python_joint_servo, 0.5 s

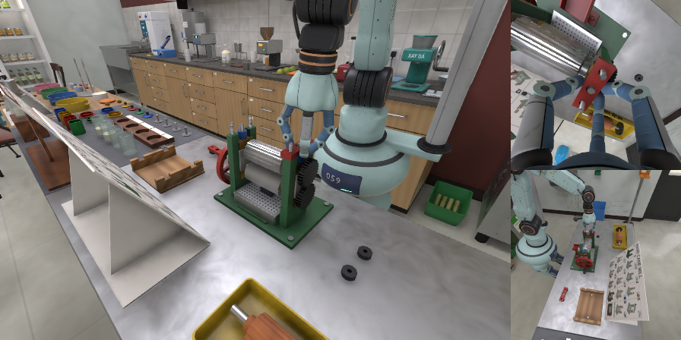R joints -10 0 112 -7 59 -76, 372 44 207, -1 -8 -100, 0 100 -8, 23, tips 0 -28 147, 11 11 143, -9 12 143. Torso joints 208. Base. Camera 751 278 424, -61 -59 -52, -69 72 -1
arm.servo_j([-0.173, 0.009, 1.957, -0.125, 1.030, -1.329])
arm.gripper.move(0.023)
arm.move_thumb(0.000, -0.028, 0.147)
arm.move_index(0.011, 0.011, 0.143)
arm.move_middle(-0.009, 0.012, 0.143)
torso.move(0.208)
base.move(0.000, 0.000, 0.000)

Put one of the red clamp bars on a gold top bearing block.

arm.servo_j([-0.171, -0.012, 1.932, -0.120, 1.074, -1.338])
arm.gripper.move(0.029)
arm.move_thumb(0.000, -0.029, 0.147)
arm.move_index(0.014, 0.012, 0.143)
arm.move_middle(-0.013, 0.013, 0.143)
